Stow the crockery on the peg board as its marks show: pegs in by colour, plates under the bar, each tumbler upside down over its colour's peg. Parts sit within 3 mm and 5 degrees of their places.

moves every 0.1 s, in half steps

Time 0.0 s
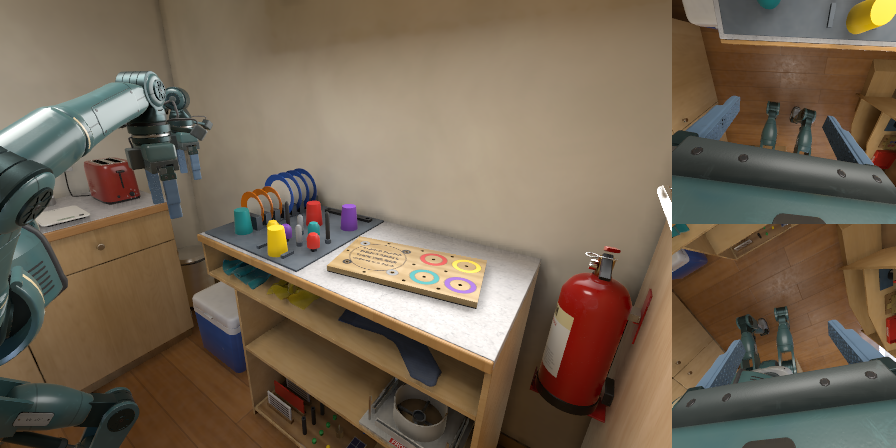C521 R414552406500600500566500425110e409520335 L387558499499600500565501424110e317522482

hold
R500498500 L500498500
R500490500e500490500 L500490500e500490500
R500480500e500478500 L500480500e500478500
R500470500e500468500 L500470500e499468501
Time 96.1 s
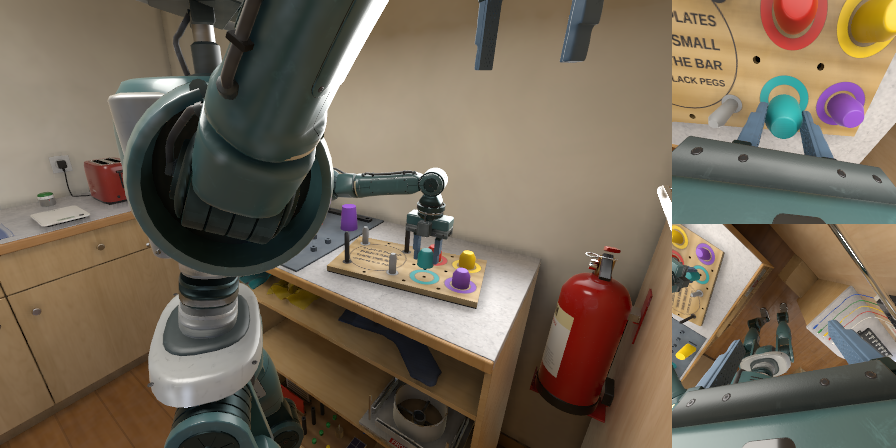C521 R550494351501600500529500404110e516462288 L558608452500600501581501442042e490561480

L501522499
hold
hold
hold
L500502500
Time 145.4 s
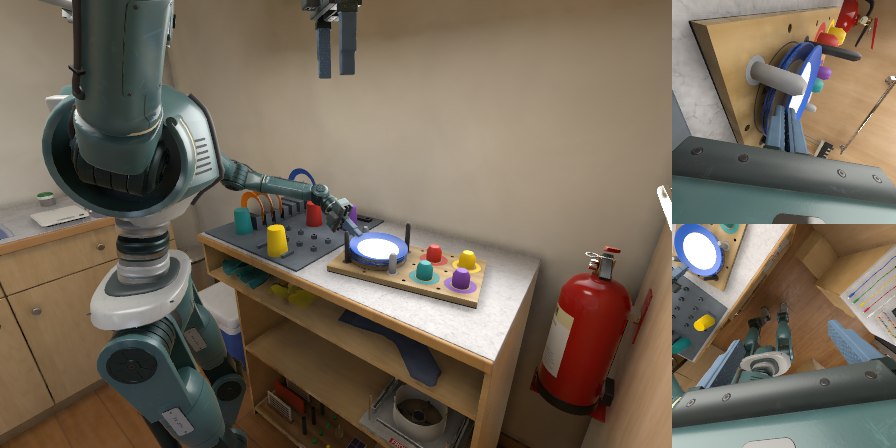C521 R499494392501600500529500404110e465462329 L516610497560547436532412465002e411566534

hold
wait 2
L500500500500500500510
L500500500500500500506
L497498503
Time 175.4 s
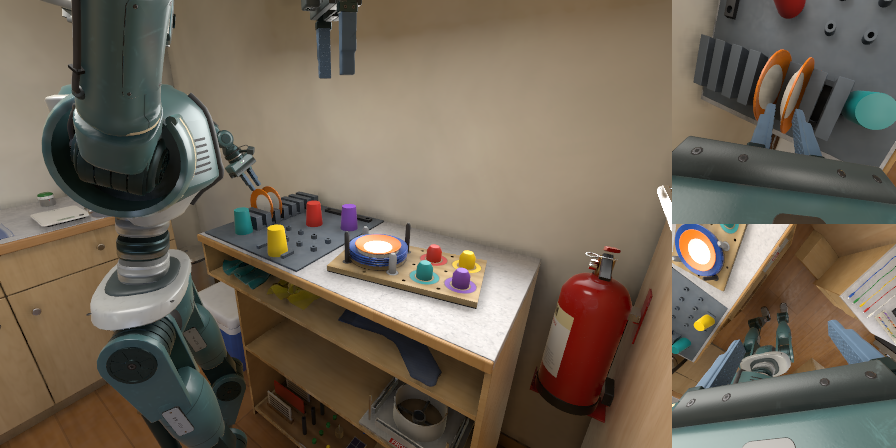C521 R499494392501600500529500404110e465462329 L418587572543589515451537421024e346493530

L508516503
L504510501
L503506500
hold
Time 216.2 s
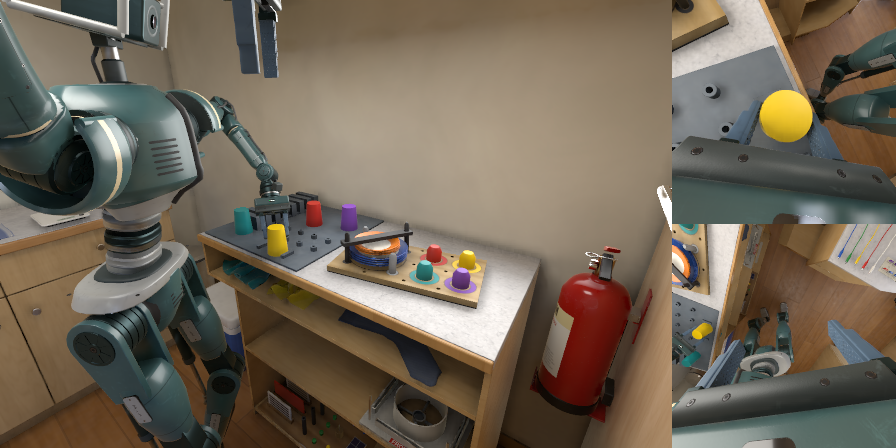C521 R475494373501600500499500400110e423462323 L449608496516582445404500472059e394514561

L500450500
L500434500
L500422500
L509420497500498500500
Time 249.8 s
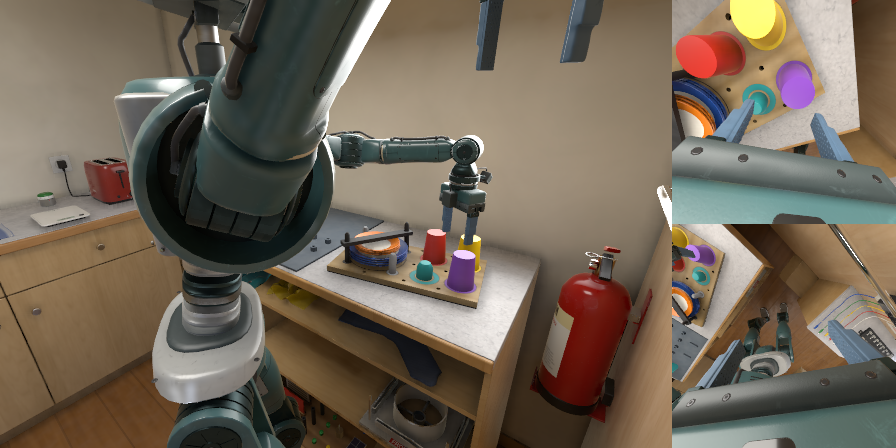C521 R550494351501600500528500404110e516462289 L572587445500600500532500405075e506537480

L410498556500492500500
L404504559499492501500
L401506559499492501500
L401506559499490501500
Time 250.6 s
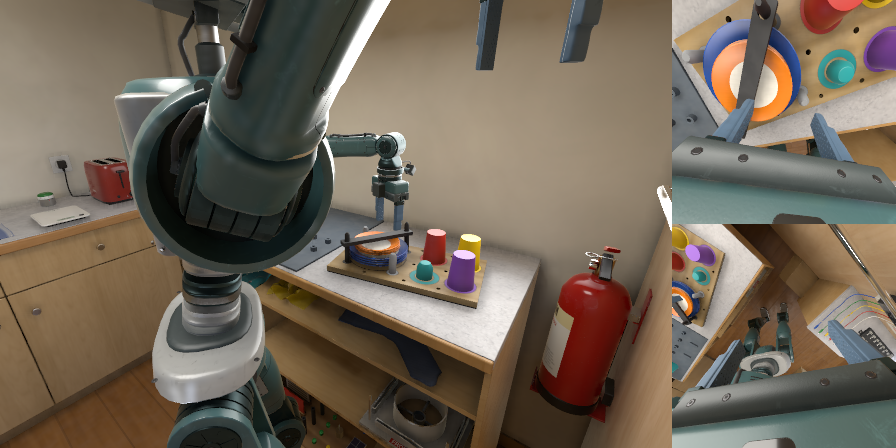C521 R550494352501600500528500404110e516462289 L532588469500600500544500410075e467537507

L401506562500490500500
L403506560501492501500
L403506560500492503500
L403506560499490501500
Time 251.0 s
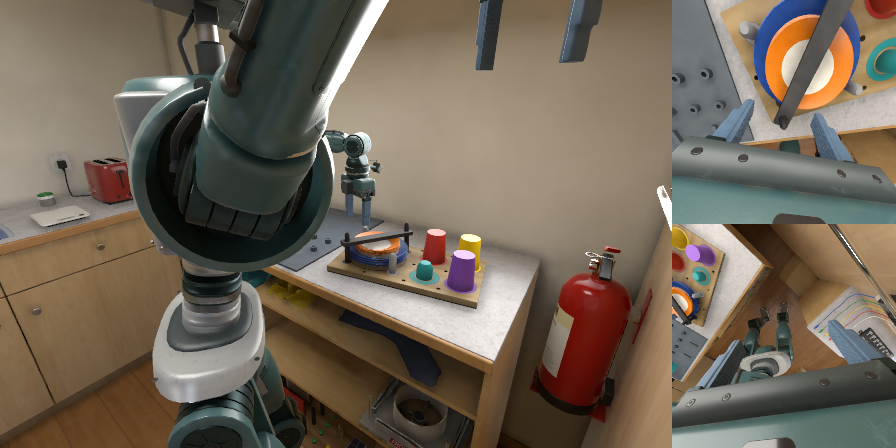C521 R550494352501600500528500404110e516462289 L513589480500600500549500413075e442528512

L403504560500490500500
L401504559500490500500
L401504559500492500500
L403504560500492500500e409434460
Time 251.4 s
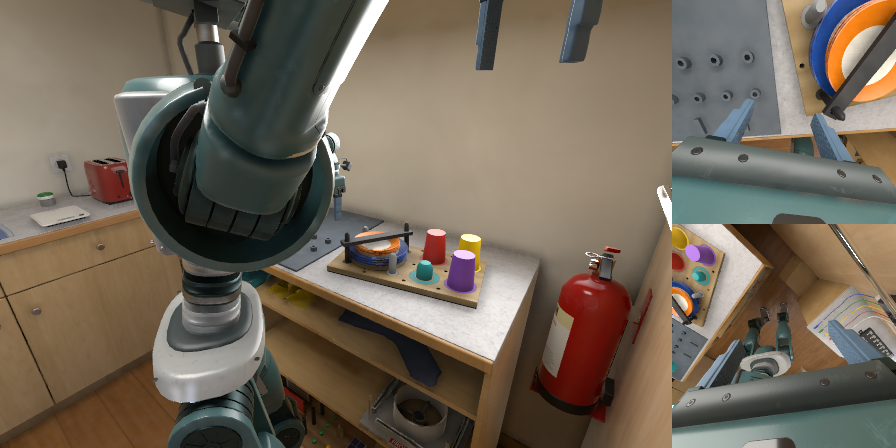C521 R550494352501600500528500404110e516462289 L490590494500600500556500417075e419513508

L401506562501490501500
L401506562500490500500
L400506560500490500500
L403504560500490500500
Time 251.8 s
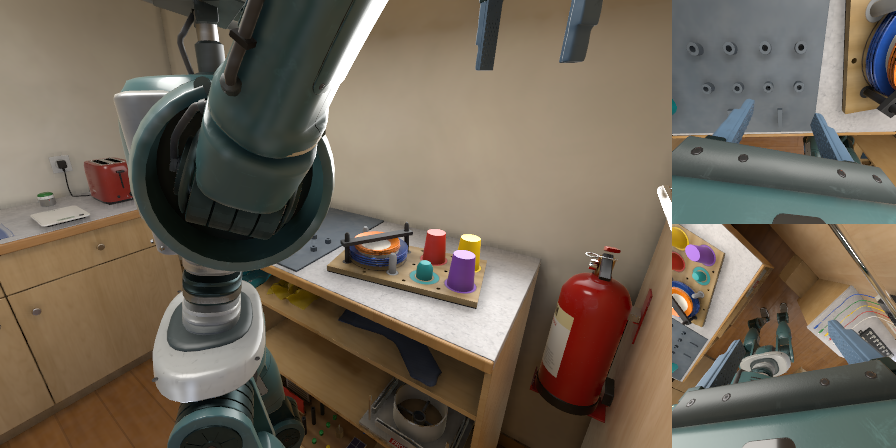C521 R550494352501600500528500404110e516462289 L469591507501600500561499421075e404500498

L401504559501492501500
L401504559501492501500e461478457
L401504559500490500500e465488461
L403504560500490500500e468496467
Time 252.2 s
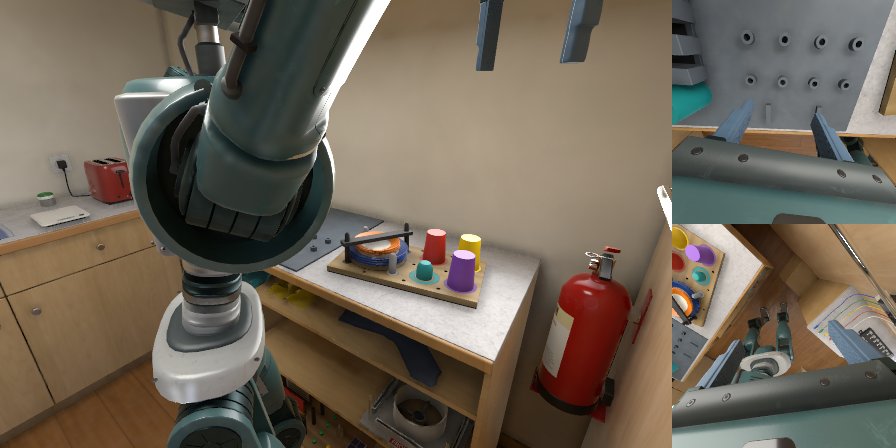C521 R550494351501600500528500404110e516462289 L451592518500600500566500425075e395494488

L403504560500492500500
L403506560500492500500
L401506559501490501500
L404506559501490501500
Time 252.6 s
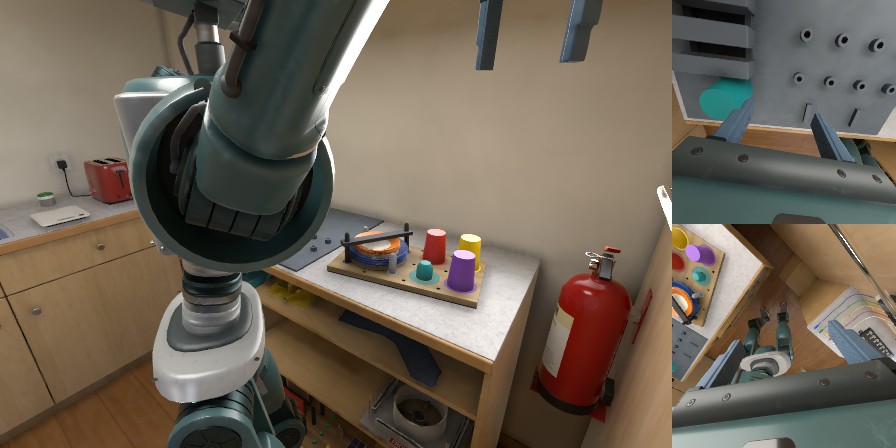C521 R550494352501600500528500404110e516462289 L430593531501600500571499429075e390495484

L407506556501492501500
L421510548500494500500
L440514536500494500500
L463514522
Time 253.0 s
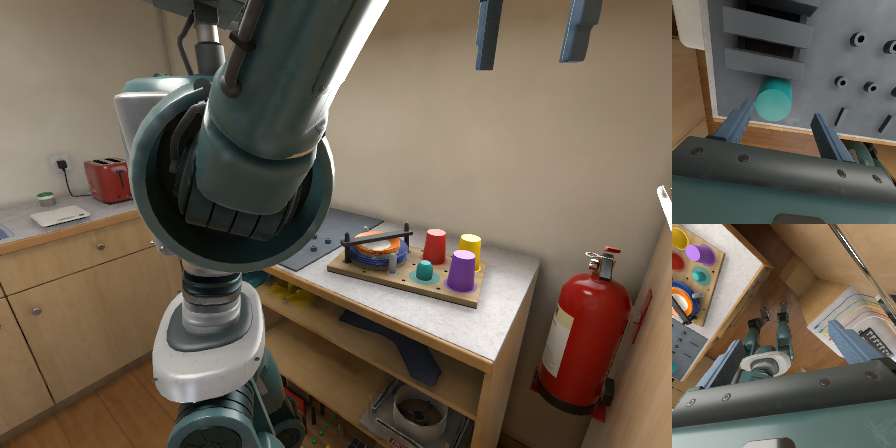C521 R550493352501600500528500404110e516462289 L410595543501600500575499434075e388500484

L483512511
L496508504
hold
hold
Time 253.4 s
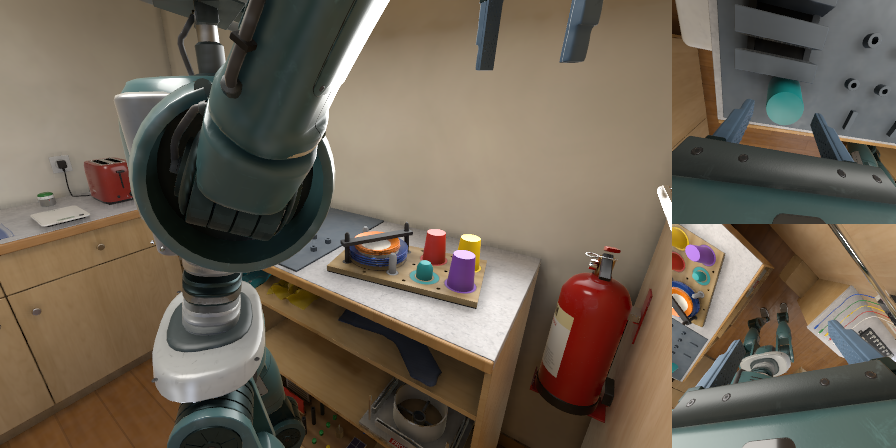C521 R550494352501600500528500404110e516462289 L408597544501600500575500434075e388501484

L500498500
L500500500
L500506500
L501514499
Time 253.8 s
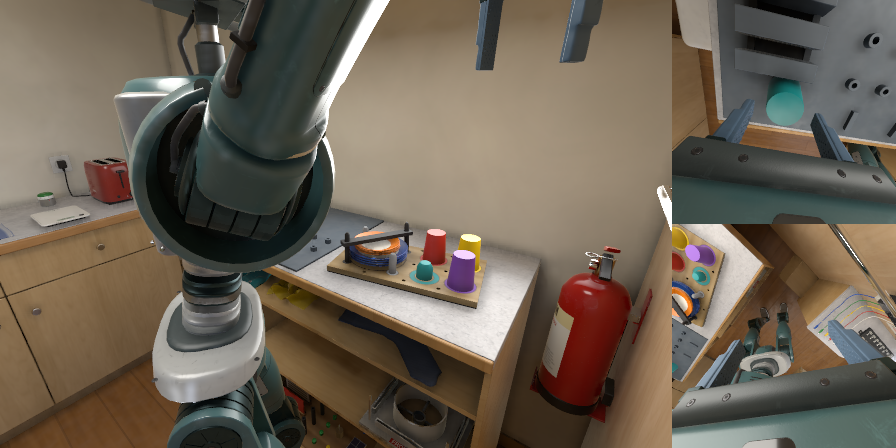C521 R550494351501600500528500404110e516462289 L408597544501600500575500434075e388501484

L501524499
L500536497
L500544500
L500544500
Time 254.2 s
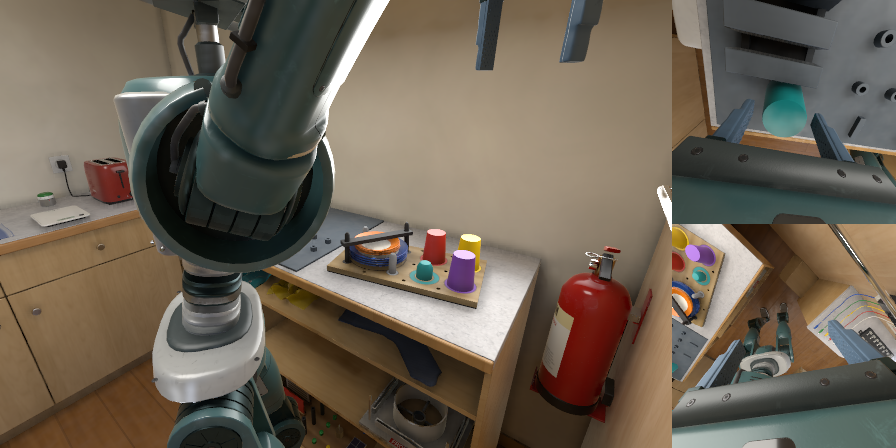C521 R550494352501600500528500404110e516462289 L408605544501600500575500434075e389504487

L500534500
L500522500
hold
hold
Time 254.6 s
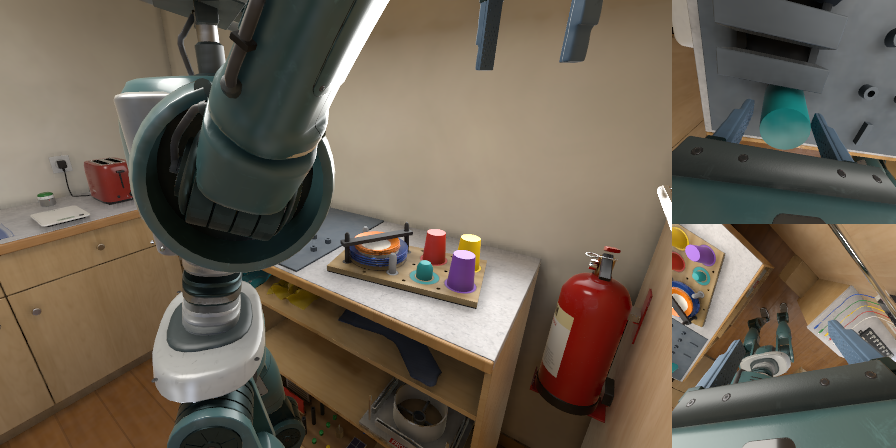C521 R550494352501600500528500404110e516462289 L408609544501600500575500434075e390507488

hold
L500500500500500500496
hold
L500500500500500500496
L500500500500500500496
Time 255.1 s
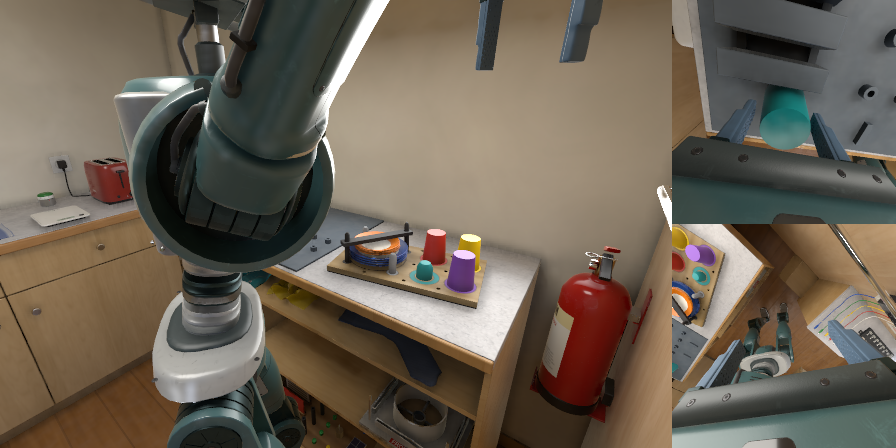C521 R550494352501600500528500404110e516462289 L408609544501600500575500434068e390507488

hold
L500500500500500500496
hold
L500500500500500500496
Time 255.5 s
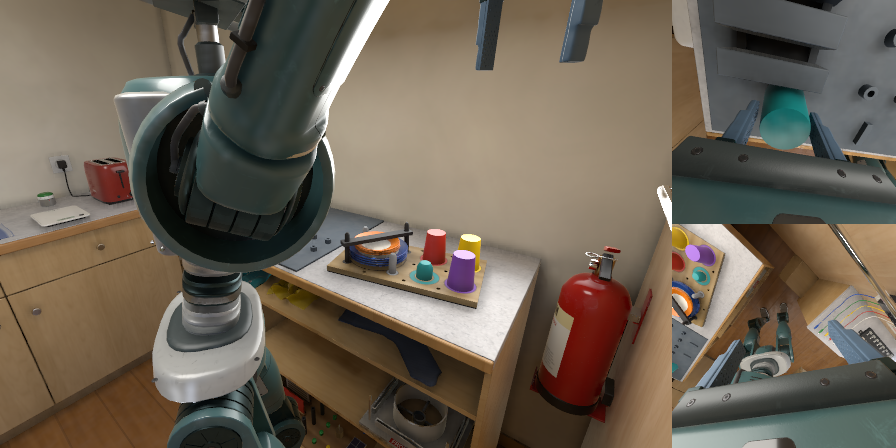C521 R550494352501600500528500404110e516462289 L408609544501600500575500434060e390507488

hold
L500500500500500500496
hold
L500500500500500500496
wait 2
L501496499
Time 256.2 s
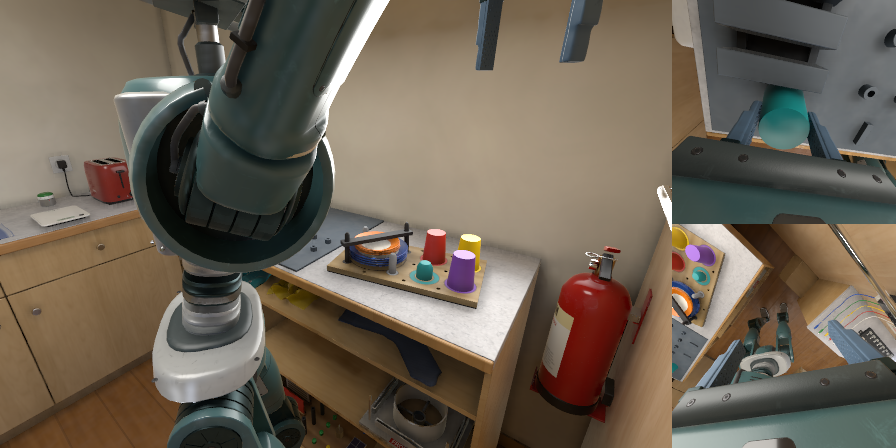C521 R550494352501600500528500404110e516462289 L408609544501600500575500434057e390507488

L501486499
L500468500
L497448500
L499430499
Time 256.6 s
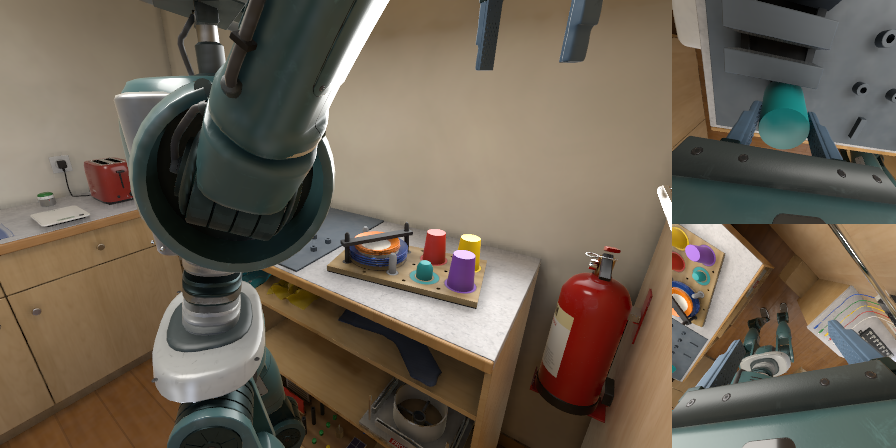C521 R550494352501600500528500404110e516462289 L408603544500600500575500434057e389504486

L501418499
L510420493
L523432486
L544450474
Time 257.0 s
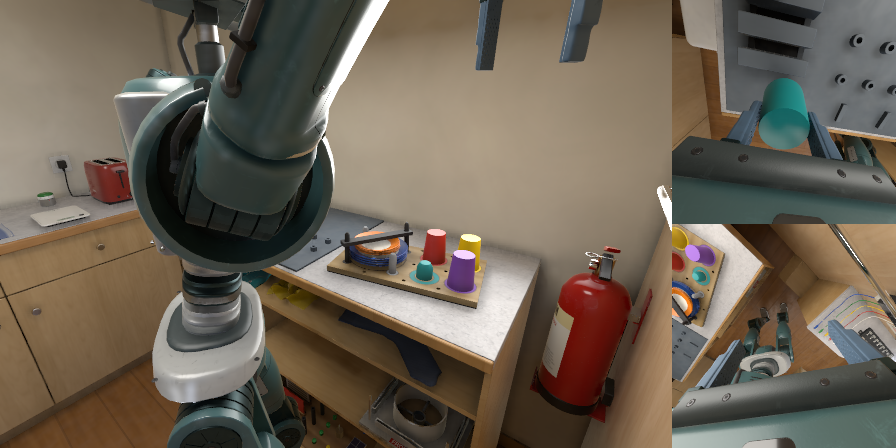C521 R550494352501600500528500404110e516462289 L410587542500600501575500434057e387496481

L564466460499502501500
L582480449499504501500
L590490444500504500500
L595494442499504499500
